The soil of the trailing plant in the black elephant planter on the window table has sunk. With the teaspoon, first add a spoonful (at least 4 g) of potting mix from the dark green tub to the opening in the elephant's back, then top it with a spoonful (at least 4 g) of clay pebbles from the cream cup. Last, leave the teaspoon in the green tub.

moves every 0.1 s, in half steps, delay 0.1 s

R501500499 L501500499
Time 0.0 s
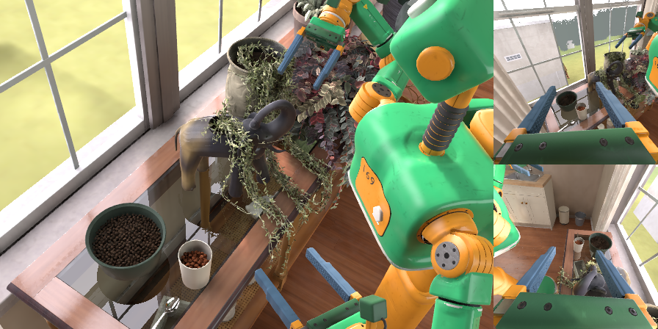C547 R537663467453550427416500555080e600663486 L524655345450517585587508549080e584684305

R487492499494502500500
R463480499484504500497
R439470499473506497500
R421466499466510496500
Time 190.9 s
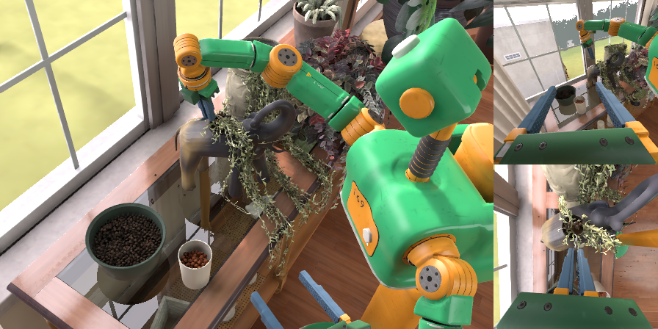C547 R489698470518595525581500442006e528651463 L524672345450517585587508549080e584701305

R509496511485502511500
R512494513481502513500
R512492516480504514500
R511492515478504515500
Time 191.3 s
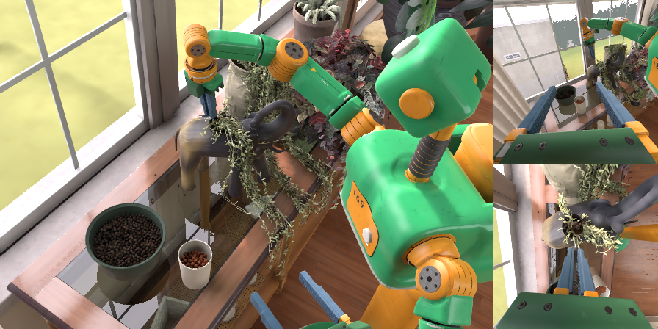C547 R490696472510598514580500440006e534652472 L524671345450517585587508549080e584701305

R509492514481504515500e535502536
R511492512482502514500
R511492512484502512500
R512492511485504511500
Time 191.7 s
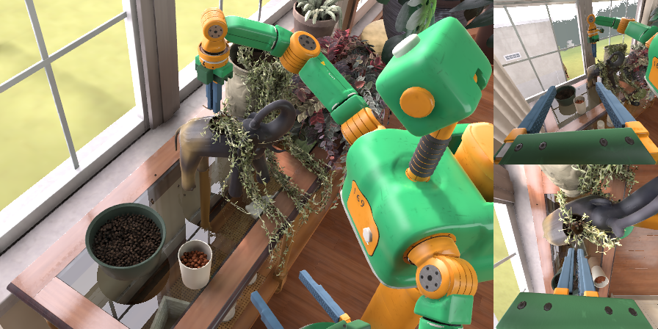C547 R492695475500600499579500439006e541653479 L524671345450517585587508549080e584701305

R510494509487504512500
R510494509487502512500
R510494509485502511500
R510494509485502511500
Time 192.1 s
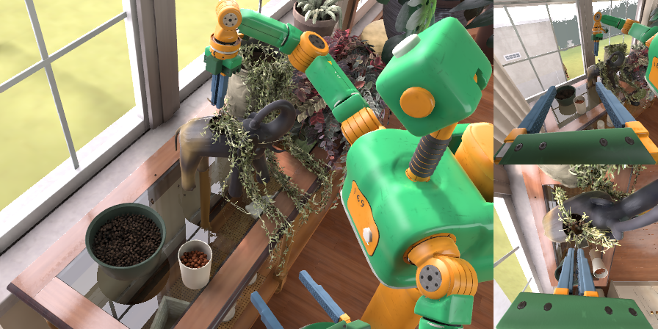C547 R494693478490599487577500437006e546657484 L524671345450517585587508549080e584701305

R510496509487502512500
R512494511487500512500
R512494511484500512500
R512494511482500514500
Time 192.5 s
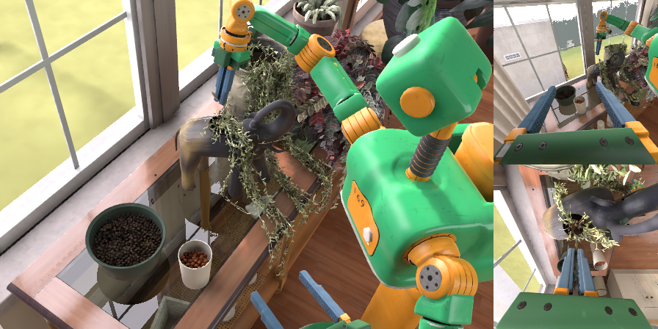C547 R495692480482596478577500436006e551661488 L524671345450517585587508549080e584701305

R512496508485500514500
R510498506489500509500
hold
hold
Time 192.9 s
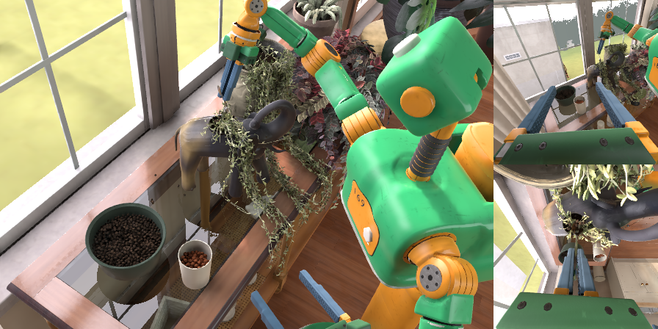C547 R497691482474591469577500436006e554665490 L524671345450517585587508549080e584701305

hold
hold
hold
R504498498
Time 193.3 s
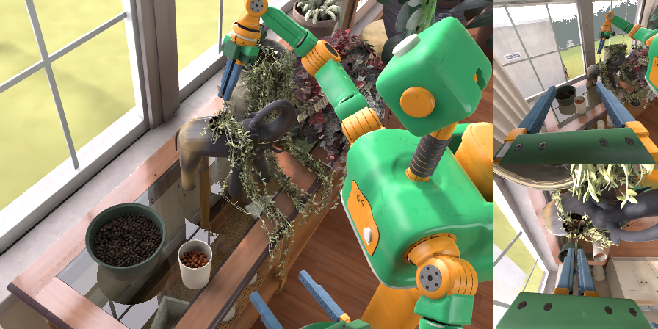C547 R497692482474592469577500436006e554665490 L524672345450517585587508549080e584701305

hold
hold
R501498499
hold
